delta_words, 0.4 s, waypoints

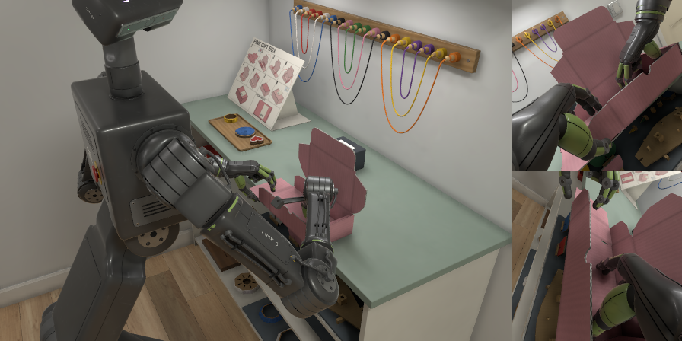R 144 781 1013, 16 99 5, -10 -4 99, 96, tips 14 -15 122, 24 106 124, 6 104 125, -10 40 66, -21 39 59. L 7 748 1134, 56 83 -7, -83 55 -9, 47, tips 15 -16 125, 23 -78 125, 6 -78 125, -10 -40 66, -21 -39 60. Base. Camera 1614, -1 51 86, 100 2 0

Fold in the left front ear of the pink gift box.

R left 1 down 10 near 2 tipnear 1t501502501i500500500m500503500r500501499l500500500 L right 39 away 17 ccw 1 tipright 1 close 1t500499500i500500500m500502500r500500500l500500499 B500500500
